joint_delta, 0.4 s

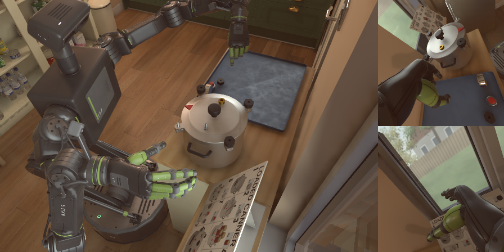R joints 48 55 13 120 59 -78 88, 477 -342 411, 69 68 -25, 72 -66 20, 96, tips 15 -12 123, 21 106 124, 4 106 125, -13 107 122, -28 104 102. L joints 106 42 -83 53 124 -97 -63, 549 275 236, -1 1 -100, -12 99 1, 29, tips 15 -16 124, 15 -77 125, 7 -43 74, -10 -40 66, -22 -39 60. Torso joints 300. Base. Camera 590 -642 898, -16 62 -77, 98 20 -4

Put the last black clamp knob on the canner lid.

R500500500501500500501500i500500500m500500500r500500500 L500500500500500500500501t501501500i500500500m500500500r500500500l500500500 B500485558
